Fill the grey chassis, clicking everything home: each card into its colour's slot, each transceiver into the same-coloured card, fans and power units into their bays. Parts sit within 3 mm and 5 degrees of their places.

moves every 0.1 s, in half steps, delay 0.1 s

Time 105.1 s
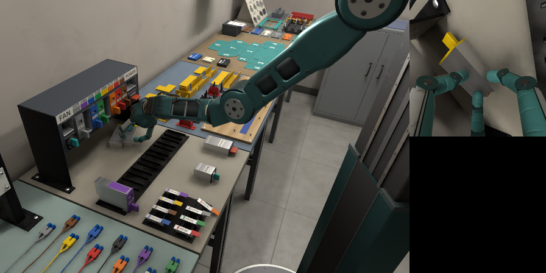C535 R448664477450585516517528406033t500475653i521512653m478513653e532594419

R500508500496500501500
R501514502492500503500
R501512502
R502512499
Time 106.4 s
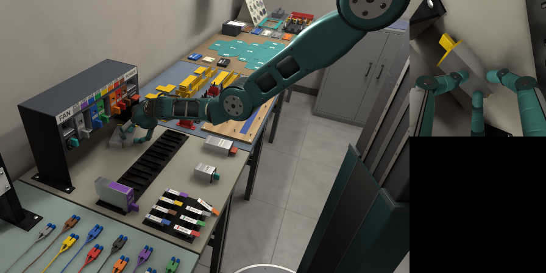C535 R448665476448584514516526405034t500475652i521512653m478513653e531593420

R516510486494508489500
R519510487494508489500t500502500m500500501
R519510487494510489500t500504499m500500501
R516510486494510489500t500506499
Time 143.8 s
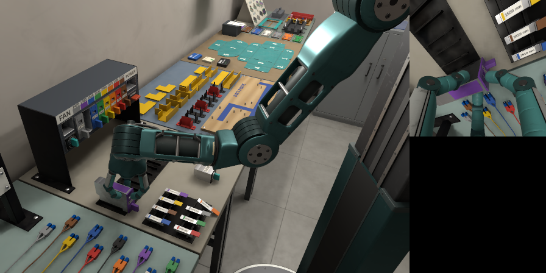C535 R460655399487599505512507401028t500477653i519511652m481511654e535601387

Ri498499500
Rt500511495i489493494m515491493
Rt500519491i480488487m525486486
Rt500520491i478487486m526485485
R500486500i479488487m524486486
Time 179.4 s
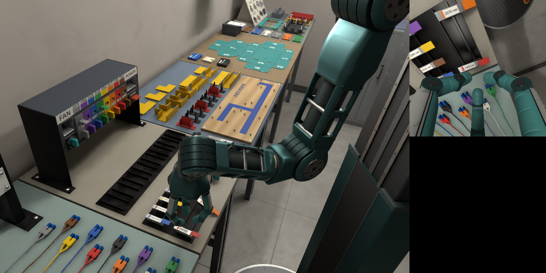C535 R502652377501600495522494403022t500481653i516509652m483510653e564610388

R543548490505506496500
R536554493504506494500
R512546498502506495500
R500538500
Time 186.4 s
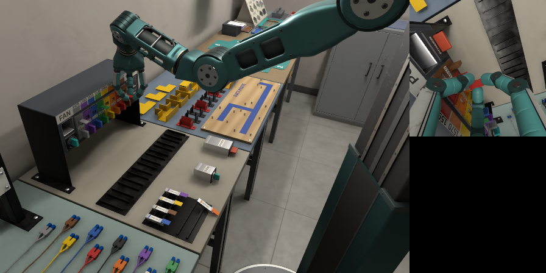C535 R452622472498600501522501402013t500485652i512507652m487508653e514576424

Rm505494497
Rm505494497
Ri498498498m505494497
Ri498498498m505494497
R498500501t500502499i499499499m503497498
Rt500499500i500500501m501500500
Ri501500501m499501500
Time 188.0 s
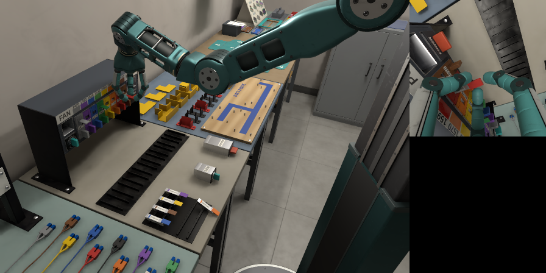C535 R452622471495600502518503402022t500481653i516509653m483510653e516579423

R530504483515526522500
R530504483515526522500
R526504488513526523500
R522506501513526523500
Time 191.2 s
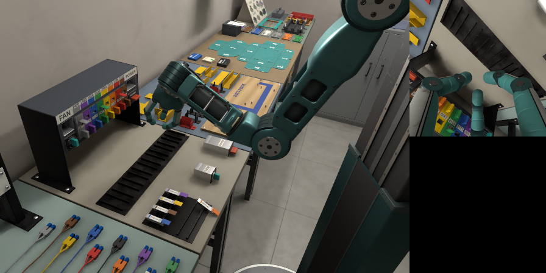C535 R479633449473593524481519404023t500481653i516509653m481511653e550606400

R560536416490486485500
R561536418490486485500
R559538418488488485500
R557538419487488483500
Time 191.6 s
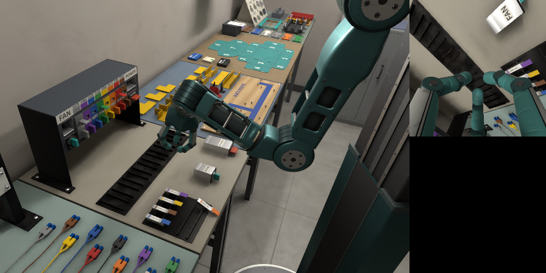C535 R492640431482597515492514401022t500481653i516509653m483510652e562609394

R557538419487488483500
R557538419490488485500
R557536419490488485500
R551532430489488487500
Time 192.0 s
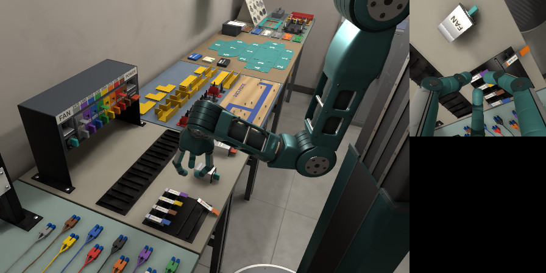C535 R504649413492599506502507400022t500481653i516509653m483510652e573610392

R541526444490490491500
R527516464493494494500
R511506483
R501502497499500498500
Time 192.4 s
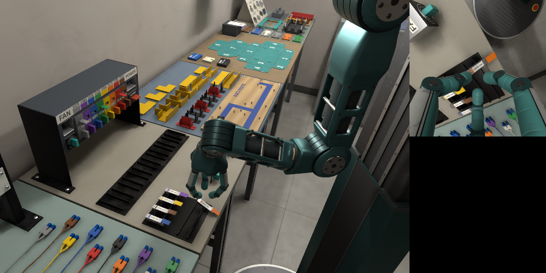C535 R513654401499600500509501400022t500481653i516509653m483510652e579610393

hold
hold
R500500500i502501500
hold
hold
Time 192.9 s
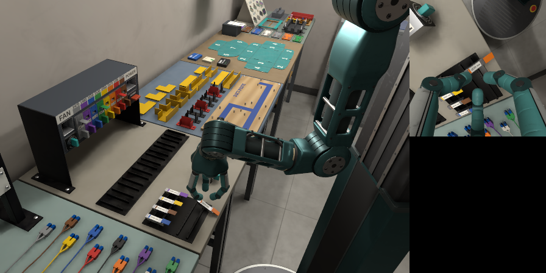C535 R513654400500600500509500400023t500481653i517510653m483510652e579610393

Ri502501500
hold
hold
Ri502501500
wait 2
R520526497i501501500
R537550495
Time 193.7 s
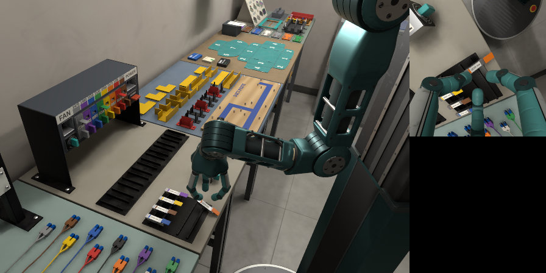C535 R513654400500600500509500400026t500481653i521512653m483510652e579610393

R533556496499500498500i501501500
R513546500i501501500
R500538500
R498532501i501501500
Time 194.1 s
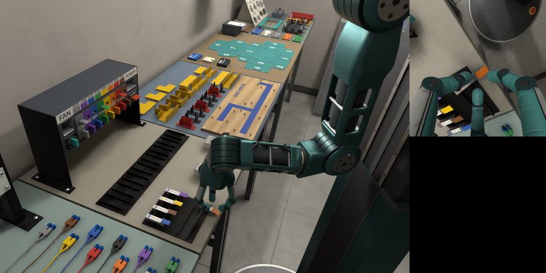C535 R519664400500600500509500400027t500481653i522513653m483510652e585610394

R498520501
Ri501501500
hold
Ri501501500
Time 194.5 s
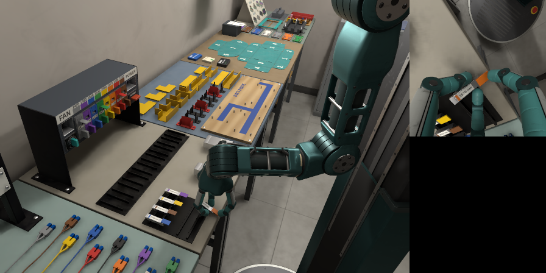C535 R518669400500600500509500400027t500481652i523513653m483510652e585610394

Rt500499500m502499500
Rt500502501i501501500m503498499
Rt500503500m503498499
Ri501501500m503498499
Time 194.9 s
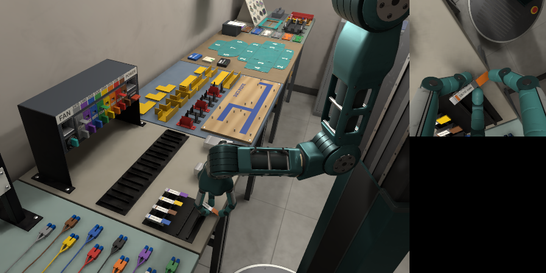C535 R519669400500600500509500400027t500481653i524514653m484509652e585610394

Rm503498499
Ri501501500m503498499
Rm503498499
Ri501501500
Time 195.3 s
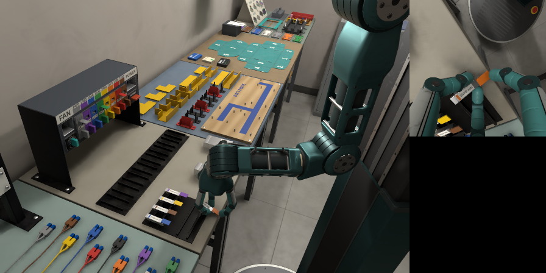C535 R519669400500600500509500400024t500483653i525514653m487508651e585610394

hold
Ri501501500
hold
Ri501501500
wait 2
R492496503500498500500
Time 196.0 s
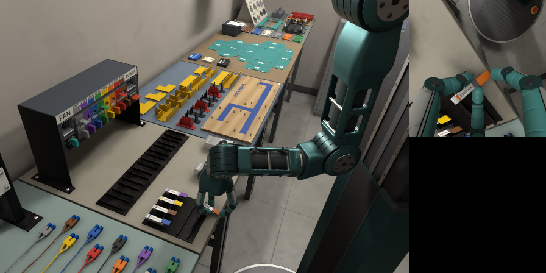C535 R519669400500600500509500400026t500483653i527516653m487507651e585610394

R483492506500496500500
R480492510500496500500i502501499
R482496509500496500500
Rt500499501i502501500
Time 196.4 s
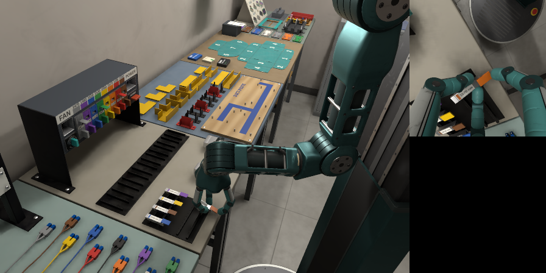C535 R517668401502600500511500401025t500485652i528516652m487507652e583610394

R484498504t500497501i502501500m502499499
hold
R484500502m503499499
Rm503499499
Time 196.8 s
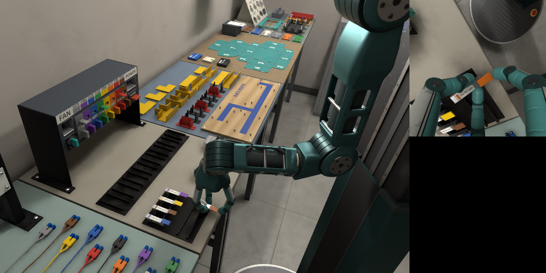C535 R517668401502600500512499401027t500485652i530517652m487508652e583610393

R496502501500500500500m503499499
Rm502500499
R496502501m502499499
Rm502500499
Rm502500499
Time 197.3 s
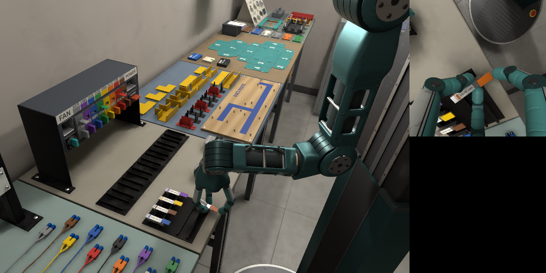C535 R517668401503600500512499401027t500485652i530517652m486508651e583610393

Rm503500499
R494496500m503500499
R494490500497500499500m503500499
R489488500496500495500m503500499
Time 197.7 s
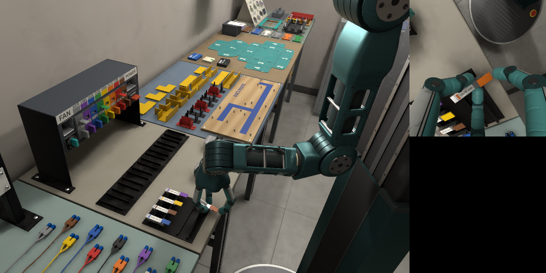C535 R517667401502600500512499401028t500484652i530517652m486508651e582610393

R485494499495498491500m503500499
R482498496495498491500m502500499
R482500496495500491500t500499500m502500499
R482498498495500491500m501500500
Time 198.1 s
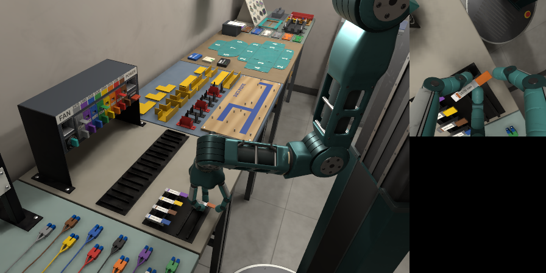C535 R514666401507600496512495401029t500482653i530517652m488507651e578610392

R484500497495500491500m501500500
R487504499497500492500t500501500
R491510499
R497510499499500498500
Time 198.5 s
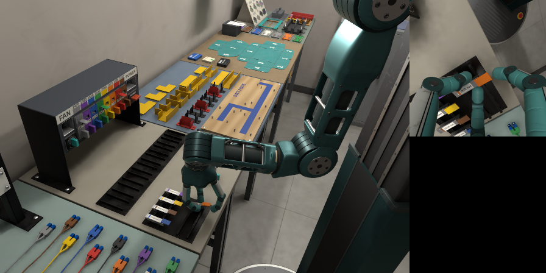C535 R511666400513599493512491401029t500481653i530517652m488507651e571610392

hold
hold
hold
hold
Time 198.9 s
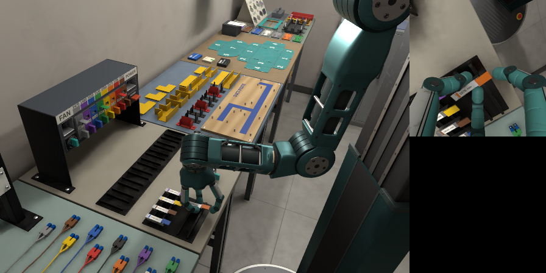C535 R510667400514599493512491401029t500481653i530517652m488507651e570610392

hold
R502502499
hold
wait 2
Rt500498500m498501500
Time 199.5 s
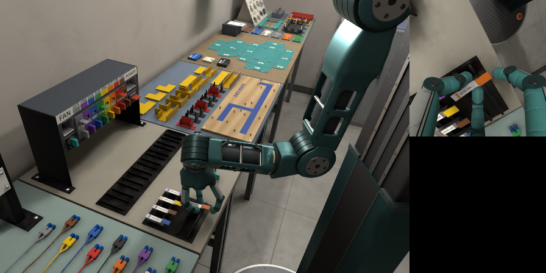C535 R511668400514599493512491401030t500480653i530517652m487507651e570610392

hold
hold
Rt500498500m498501500
Rt500498499
Rm498501500
Rt500498500m497502501
Rt500499500
Rm497502501
Rm497502501
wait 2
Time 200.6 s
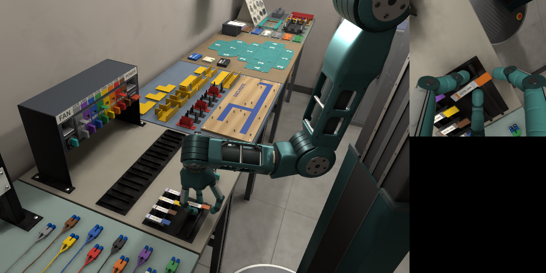C535 R511668400514599493512491401037t500477653i530517652m481511652e570610392

R504492499501500502500
R508488497504500505500
R511492496505502507500
R514498497505502507500
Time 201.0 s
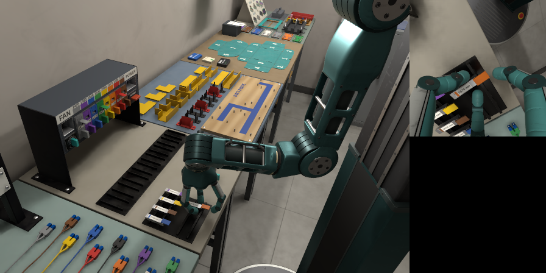C535 R511666400512599494512493401037t500477653i530517652m480511652e572610392

R516500496505502507500
R514502497505502507500
R508500499
R504500499501500502500
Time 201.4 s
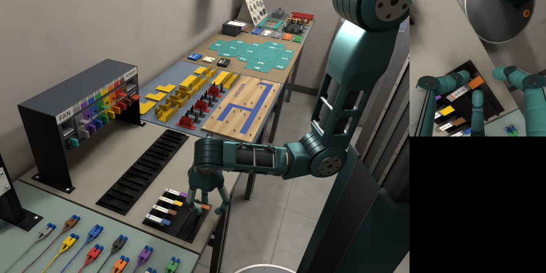C535 R514666399507600497510497401038t500477653i530517652m480511652e577610392

R500500500
hold
Rt500502500i499499501m501499500
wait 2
Ri499499501
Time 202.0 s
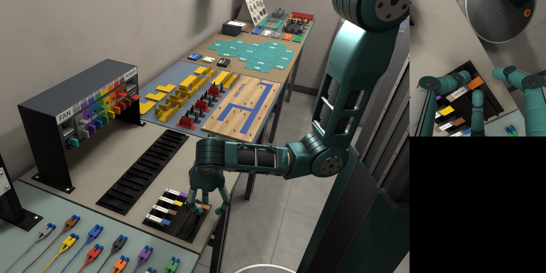C535 R514666399506600497510497401035t500479653i529517653m481511652e578610393

hold
Ri498499500
Ri498499500
Ri498499500
Ri498499500
Ri498499500
Ri498499500
Ri497499500
hold
Rt500502500i495497499m502499500
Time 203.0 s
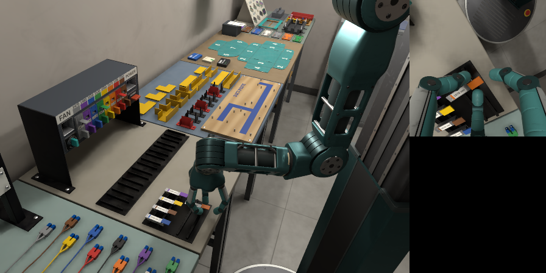C535 R514666399506600497510497401031t500479653i525514654m481511652e578610393

R500502500i493496499
Rt500501500i497498499m501500500
Rt500506498i492496497m507496497
Rt500501500i498499500m501500500
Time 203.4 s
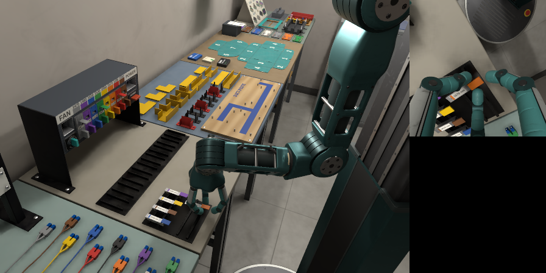C535 R514666399506600497510497401025t500480653i519511653m483510652e578610393

Rt500499500
Ri501500501
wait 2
Rt500504500i495497500m504498500
hold
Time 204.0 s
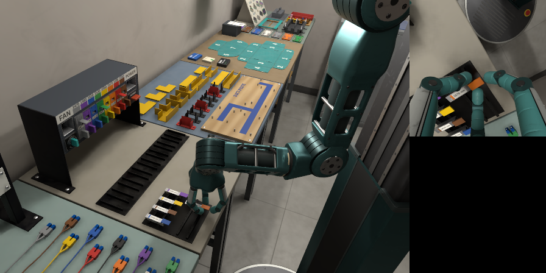C535 R514666399506600497510497401022t500481652i517510653m484509652e578610393

Rt500504500i495497500m504498500
Rt500501500i499499499m501499500
Rt500503498i495497497m505497497
Rt500504498i494497497m506497497
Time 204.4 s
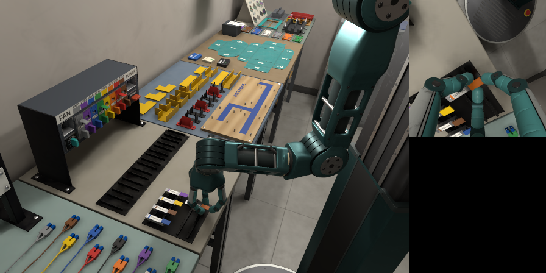C535 R514666399506600497510497401016t500484653i514508653m486508653e578610393

R500486500t500505498m506496497
R500460500
R490436512
R473426529
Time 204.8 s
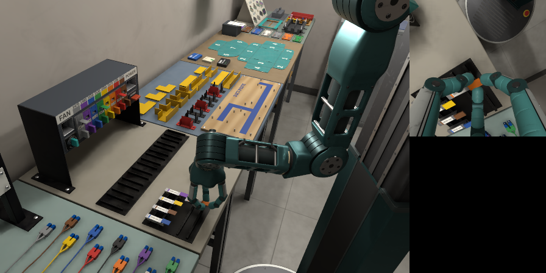C535 R514661399506600497511497401013t500484652i512507652m487507652e578610393

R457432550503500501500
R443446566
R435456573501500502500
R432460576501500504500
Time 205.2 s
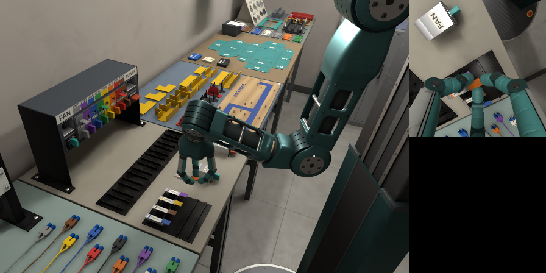C535 R505648411505600498510498401013t500484652i512507652m487507652e568610392

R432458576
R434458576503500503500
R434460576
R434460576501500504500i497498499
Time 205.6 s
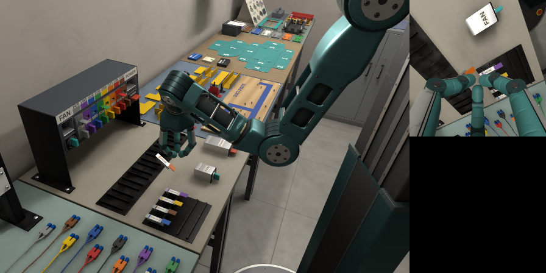C535 R491639427503600499510498401005t500488651i509505651m491505650e552607397

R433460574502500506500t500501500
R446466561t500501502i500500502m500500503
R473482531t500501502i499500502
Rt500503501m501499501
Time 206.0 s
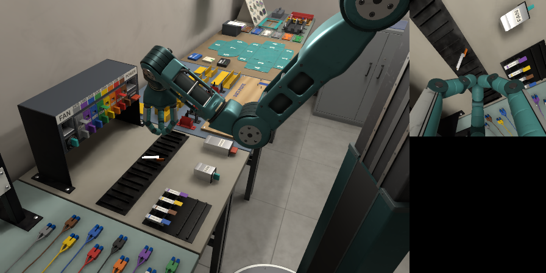C535 R478632441501600499511499401004t500489652i508505652m492505652e538601404

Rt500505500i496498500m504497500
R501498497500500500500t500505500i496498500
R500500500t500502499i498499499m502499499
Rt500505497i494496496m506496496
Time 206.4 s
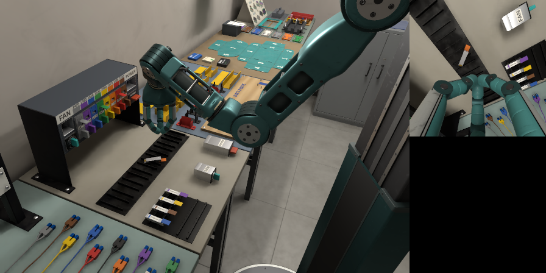C535 R478631441501600500511499401000t500492653i507504654m493504654e537600405

R499502503500502500500
R500504500500510504500t500500499i498499498m502499498
R502506499499518509500t500493500i506503500m494503500
R504508500499526513500t500489500i510506500m490506500
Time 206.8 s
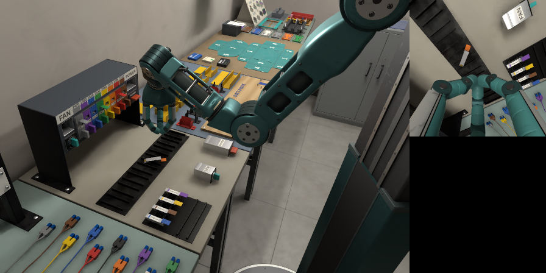C535 R478632441499600499506499400001t500491652i507504652m493504653e537600405

R505512502497532516500t500490500
R503514501497536516500
R503514501497536516500i503502500
R503514501497534516500
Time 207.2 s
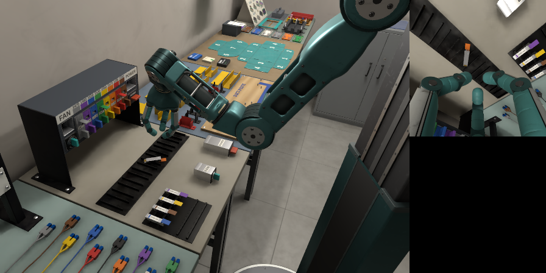C535 R478635441488599499483497402022t500480652i516509653m483510653e540602404

R503512501497534516500
R502512499497534516500
R502514499497534516500
R503514501497534514500
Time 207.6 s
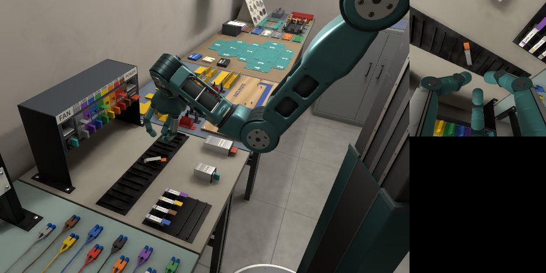C535 R479637442476597502459492409023t500480652i517510652m483510653e543603404

R503512501497536514500
R503514501497534516500
R504514499497534516500
R502512499497534516500
